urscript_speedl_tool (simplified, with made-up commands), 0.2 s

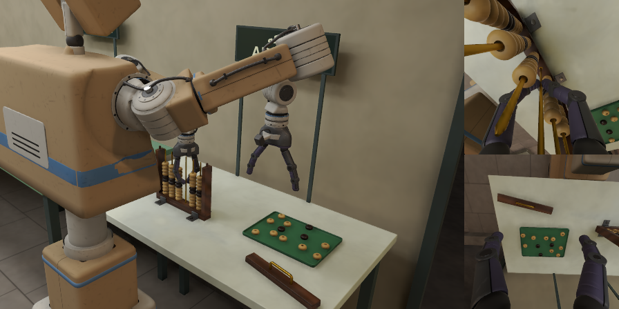R 124 426 973, 0 100 0, -77 0 64, 126, tips 0 -74 146, 0 74 147. L -140 595 1304, 1 100 0, 92 0 40, 0, tips 0 8 145, 0 -9 146. Base. Camera 712, 2 35 94, 100 -4 0

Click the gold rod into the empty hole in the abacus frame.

right: speedl(in_tool([0.000, 0.000, 0.000, 0.00, 0.00, 0.00]), a=5)
right: rq_move(0)
right: set_thumb([0.000, 0.000, 0.000])
right: set_index([0.000, 0.000, 0.000])
left: speedl(in_tool([-0.001, -0.001, -0.027, 0.00, 0.00, 0.00]), a=5)
left: rq_move(255)
left: set_thumb([0.000, 0.000, 0.000])
left: set_index([0.000, 0.000, 0.000])
set_base([-0.002, -0.001, 0.00])
